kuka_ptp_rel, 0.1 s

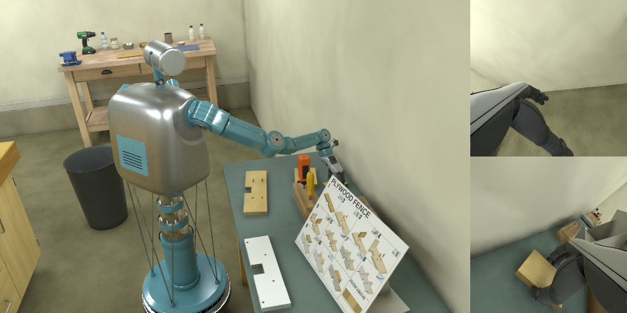R joints 47 40 -22 43 9 -92 106, 451 -621 17, 0 0 -100, -51 -86 0, 51, tips 15 13 124, 21 79 125, 4 80 126. L joints 35 38 -27 133 30 -103 45, 444 218 189, 0 0 -100, -100 0 0, 96, tips 15 12 123, 21 -106 124, 4 -106 125. Torso joints 331. Base. Camera -1049 -1292 1055, 68 56 -47, 60 -79 -8

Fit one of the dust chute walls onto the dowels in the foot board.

R: PTP_REL {A1 -0.56, A2 0.66, A3 0.28, A4 2.46, A5 0.31, A6 -1.54, A7 -0.36}
R: GRIP(36.5)
